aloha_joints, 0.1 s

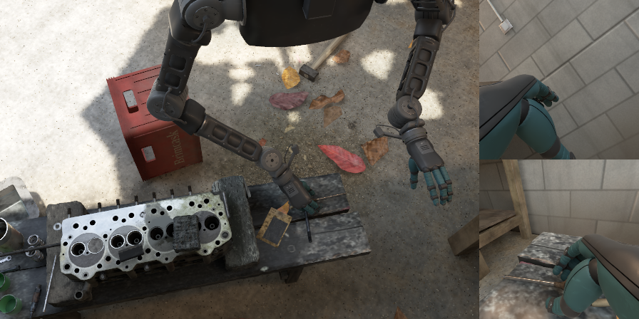R joints 3 27 -68 84 131 20 -57, 314 25 17, 2 60 -80, 99 8 8, 35, tips 15 22 124, 24 72 125, 6 71 124, -10 40 66. L joints -28 37 -19 125 -62 -38 87, 449 251 278, 70 5 -71, -71 -5 -70, 96, tips 15 12 123, 21 -106 124, 4 -106 125, -13 -107 122. Torso joints 115. Base. Camera 838 -327 1432, -45 9 -89, 20 98 0
[-0.483, 0.639, -0.323, 2.185, -1.081, -0.659, 1.522, 1.00, 0.015, 0.012, 0.123, 0.021, -0.106, 0.124, 0.004, -0.106, 0.125, -0.013, -0.107, 0.122, 0.055, 0.468, -1.189, 1.472, 2.292, 0.352, -0.998, 0.36, 0.015, 0.022, 0.124, 0.024, 0.072, 0.125, 0.006, 0.071, 0.124, -0.010, 0.040, 0.066, 0.115, 0.000, 0.000, 0.000]

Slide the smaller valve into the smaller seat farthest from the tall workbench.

[-0.485, 0.640, -0.321, 2.187, -1.080, -0.659, 1.522, 1.00, 0.015, 0.012, 0.123, 0.021, -0.106, 0.124, 0.004, -0.106, 0.125, -0.013, -0.107, 0.122, 0.054, 0.464, -1.190, 1.466, 2.291, 0.352, -0.998, 0.35, 0.015, 0.024, 0.125, 0.024, 0.070, 0.125, 0.006, 0.071, 0.126, -0.010, 0.040, 0.066, 0.114, 0.000, 0.000, 0.000]
